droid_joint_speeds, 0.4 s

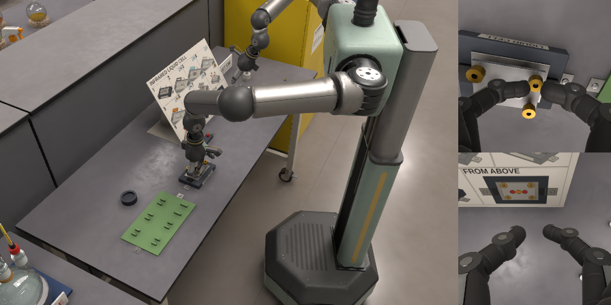R joints 101 75 -120 132 -65 -36 -108, 452 -374 142, 42 -16 -89, -36 -93 0, 17, tips 0 -18 145, 23 103 129, 0 16 146, -23 102 130. L joints 93 19 -123 83 -58 6 49, 562 129 53, 0 0 -100, 29 96 0, 9, tips 0 15 129, 23 -93 138, 0 -12 131, -23 -91 138. Torso joints 790. Base. Camera 368 1210 1146, 5 -74 -67, -100 -7 0

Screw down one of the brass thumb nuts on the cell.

[0.01, -0.02, -0.07, -0.02, 0.07, -0.03, -0.02, 0.86, 0.000, 0.000, 0.000, 0.000, 0.000, 0.000, 0.000, 0.000, 0.000, 0.000, 0.000, 0.000, 0.17, -0.14, -0.39, 0.05, 0.36, 0.17, -1.97, 1.00, 0.000, 0.000, 0.000, 0.000, 0.000, 0.000, 0.000, 0.000, 0.000, 0.000, 0.008, 0.005, 0.015, 0.000, 0.000, 0.000]
